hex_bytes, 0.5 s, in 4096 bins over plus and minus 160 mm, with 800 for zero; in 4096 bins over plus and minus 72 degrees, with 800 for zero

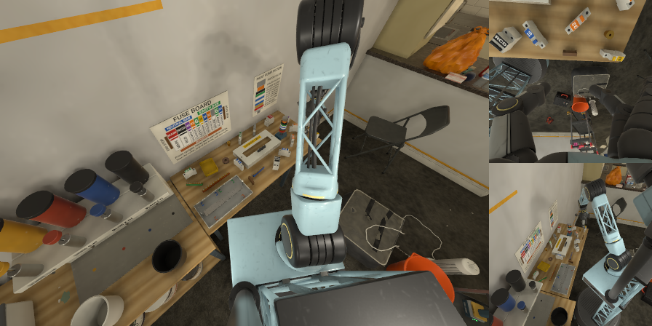R 389 689 694, 15 98 -15, 76 -2 65, 73, tips 0 -50 176, 30 125 157, 0 46 178, -30 125 157. Camera 909, 0 83 55, 100 0 0

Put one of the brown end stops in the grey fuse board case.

87D7F7A4180080080085C800800800800800800800800800800800800
